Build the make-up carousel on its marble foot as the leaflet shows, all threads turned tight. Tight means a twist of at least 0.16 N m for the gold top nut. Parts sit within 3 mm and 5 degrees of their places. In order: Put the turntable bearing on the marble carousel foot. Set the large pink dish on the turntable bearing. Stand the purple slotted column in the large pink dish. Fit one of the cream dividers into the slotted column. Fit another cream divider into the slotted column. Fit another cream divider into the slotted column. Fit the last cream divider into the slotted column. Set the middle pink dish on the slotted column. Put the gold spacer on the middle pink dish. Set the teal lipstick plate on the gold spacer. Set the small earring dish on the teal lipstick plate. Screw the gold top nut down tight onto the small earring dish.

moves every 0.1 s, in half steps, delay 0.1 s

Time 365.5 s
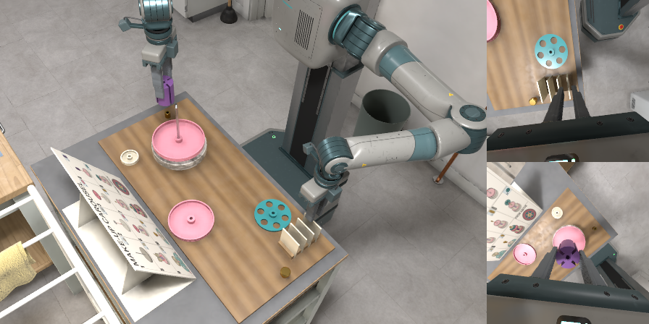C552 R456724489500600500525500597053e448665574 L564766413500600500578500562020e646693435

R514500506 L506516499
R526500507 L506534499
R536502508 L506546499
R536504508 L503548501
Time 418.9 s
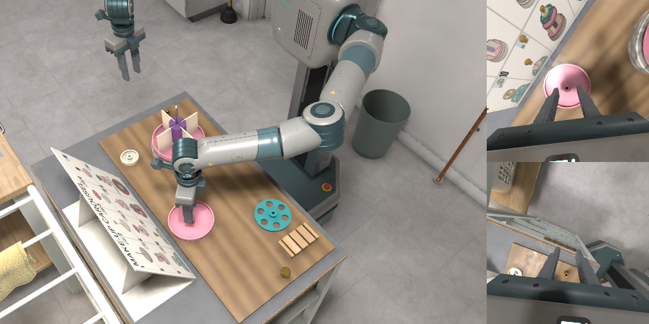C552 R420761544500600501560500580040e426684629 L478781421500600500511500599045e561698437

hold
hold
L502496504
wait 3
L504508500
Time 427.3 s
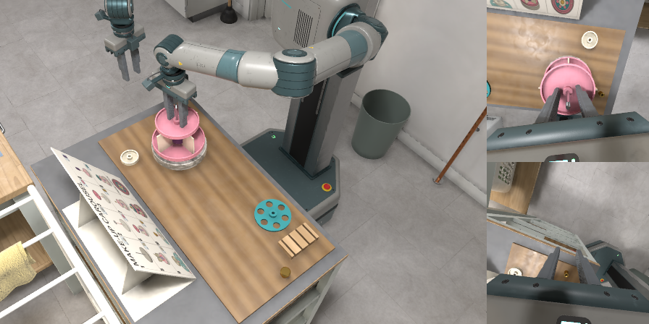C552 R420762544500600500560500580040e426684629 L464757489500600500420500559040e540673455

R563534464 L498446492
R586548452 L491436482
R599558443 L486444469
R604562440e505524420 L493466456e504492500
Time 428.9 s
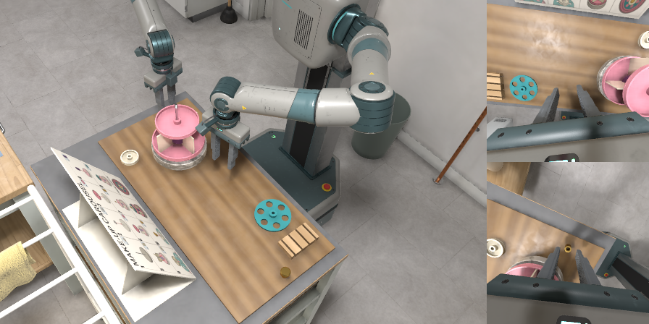C552 R450780526500600500560500580040e427691605 L503761451499600500420499560045e582676433

L613538431e608532481
L611542432
L607546432
L600556438
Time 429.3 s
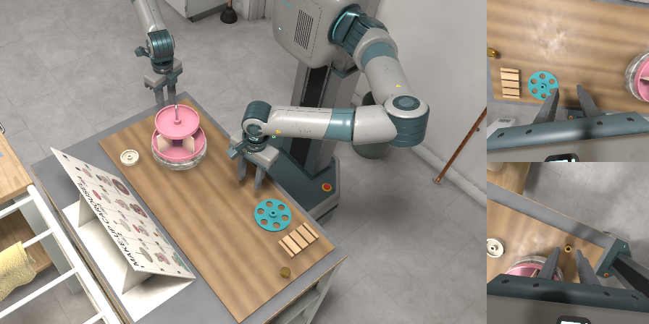C552 R451780526500600501560500580040e427691605 L522768439499600500420499560045e603682429

L589562446
L569562459
L545550474
L525532487e512510501
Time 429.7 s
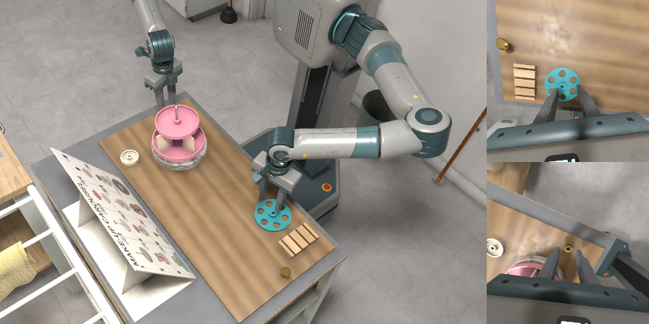C552 R451780526500600501560500580040e427691605 L537779430499600500420499560045e619690428

hold
hold
hold
L501498502
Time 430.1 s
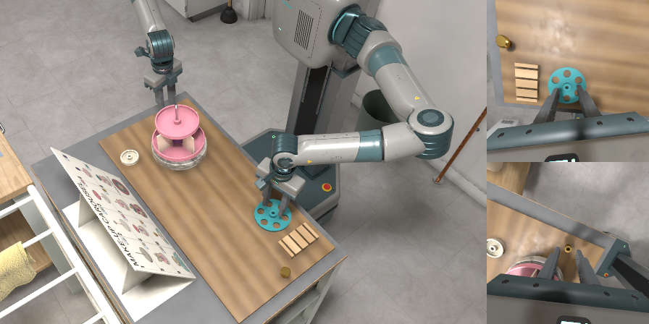C552 R450780526500600501560500580040e427691605 L539782428500600500420500560045e621691429

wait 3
R498498505 L498498505
R498498508 L497498506
hold
L499496503
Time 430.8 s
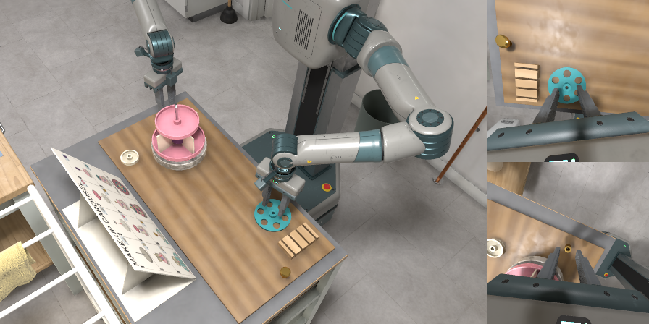C552 R450780527500600501560500580040e427691606 L539782429500600500420500559045e621691429

hold
hold
R501510502
R499524503
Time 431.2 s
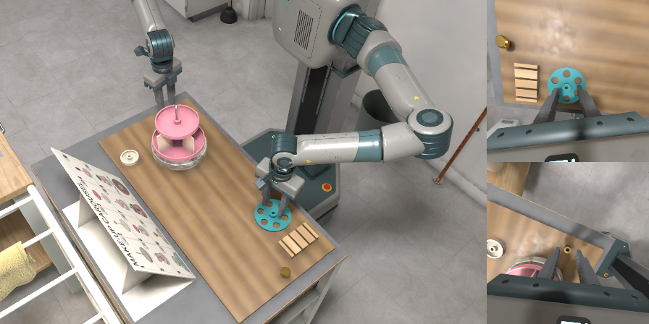C552 R450780527500600501560500580040e427691606 L538782429500600500420500560045e621691429

R499540503
R499546503
R501540502
R501530502497500499500
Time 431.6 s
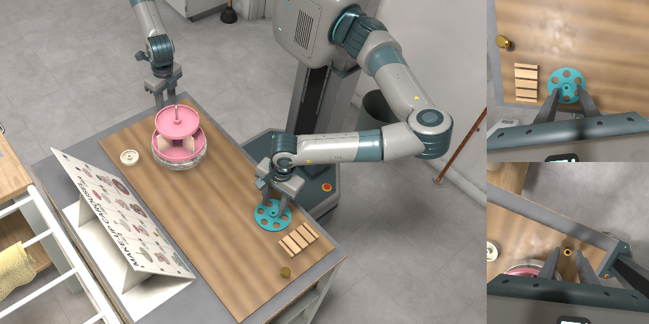C552 R450786527500600501560499580040e427695605 L538782428500600500420500559045e621691429

R501516502
R500508504
hold
hold
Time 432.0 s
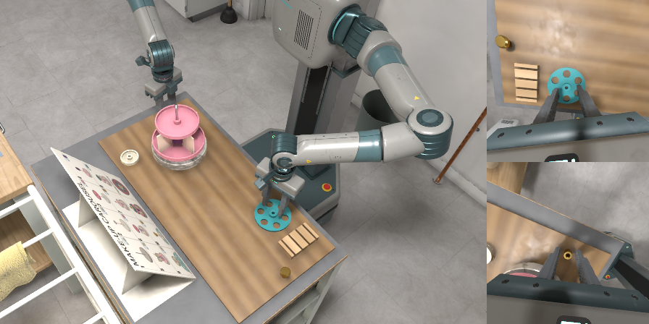C552 R450790527500600500560500580040e427698605 L538782429500600500420500560045e621691429

hold
R501498502500500500460
hold
hold
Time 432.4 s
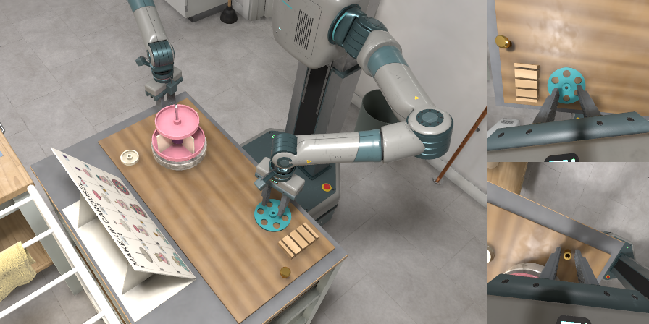C552 R450790527500600500560500580020e427698605 L538782428500600500420500560045e621691429

hold
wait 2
R499488503
R501472502
R502444499
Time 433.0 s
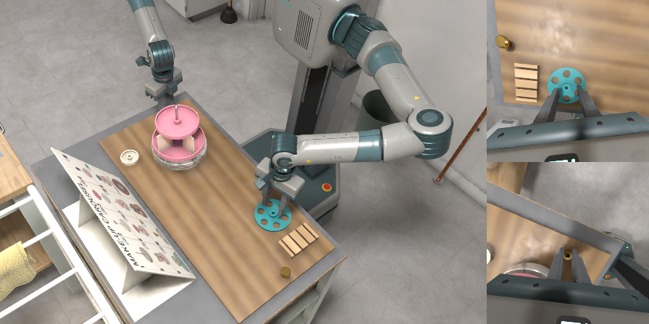C552 R450790527500600500560500580019e427698605 L538782428500600500420500560045e621691429

R503416496e505452497
R506392486e510434490
R511378474
R517376459
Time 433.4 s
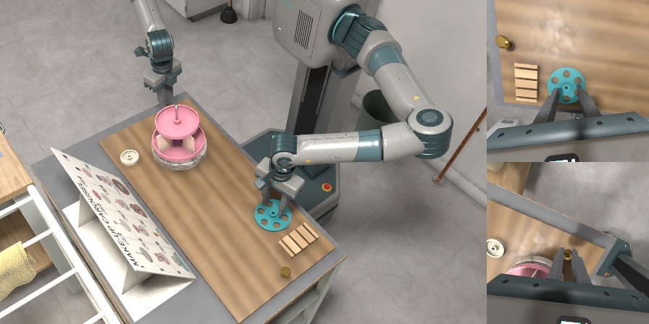C552 R450778526500600500560500580019e427690606 L538782429500600500420500560045e621691429

R520380449
R526388434
R529394423
R532400415
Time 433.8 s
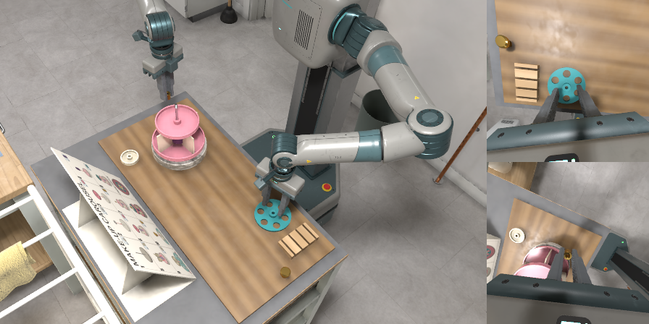C552 R453757517500600500560500580019e431679599 L538782428500600500420500560045e621691429

R534406414
R533412417
R530422425
R522440443e543470441
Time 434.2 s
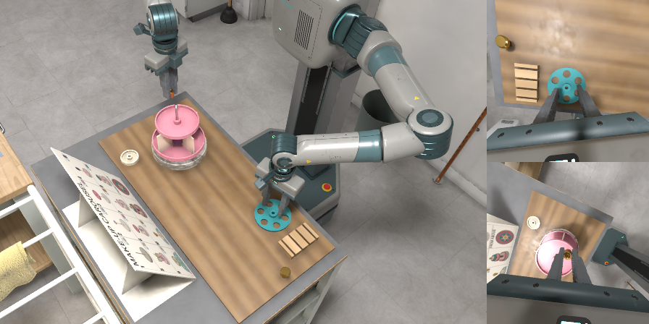C552 R459741502501600500560499580019e439671585 L538782428500600500420500560045e621691429

R514458463
R507478483
hold
hold
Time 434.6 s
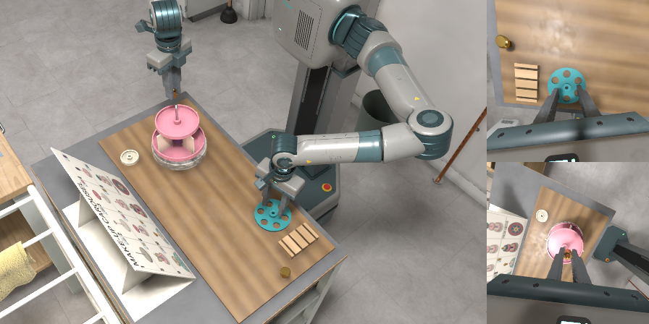C552 R462733493500600500559500580019e445667577 L538782428500600500420500560045e621691429

hold
hold
hold
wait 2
R504500498 L503506501
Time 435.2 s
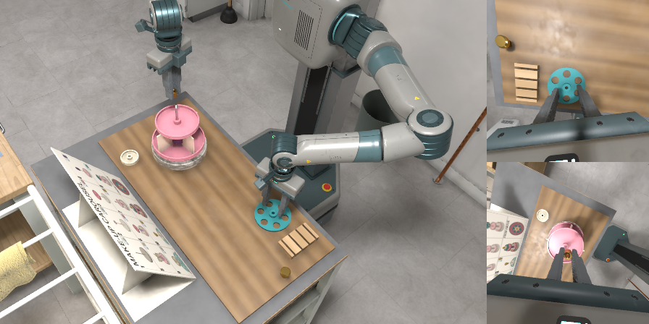C552 R462732493500600500560500580019e445667577 L538782428500600500420500560045e621691429

R507502492 L504516500
R510506485 L506530499
R510510485 L504534500
R506516490 L503530501
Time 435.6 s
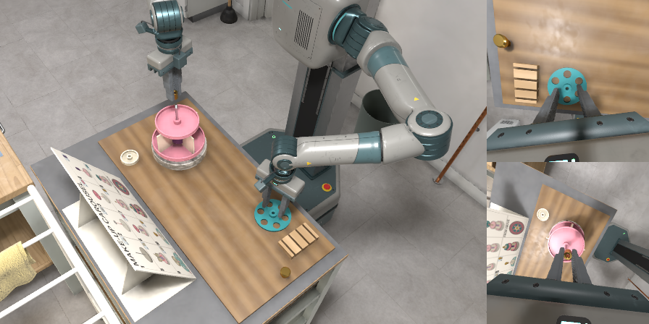C552 R463733491500600500560500580019e446667575 L539785428500600500420500560045e621692428

R503518496 L502520504
R501522502 L500510504
R500524504 L500504504
R500530504 L501502502
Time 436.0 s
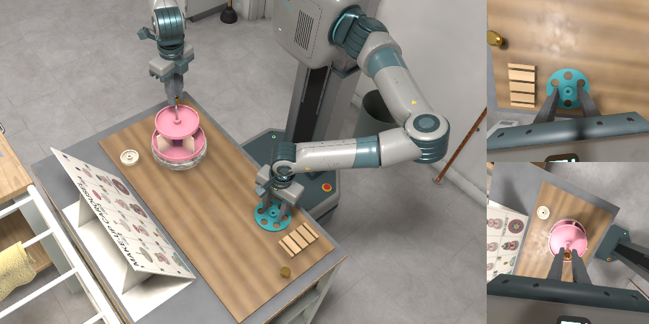C552 R464736490500600500560500580019e446669574 L539789428500600500420500560045e620694428

R500538504 L501500502500500500460
R502550504 L501498502500500500460
R501560502 L501498502500500500460
R499558503 L501498502500500500477
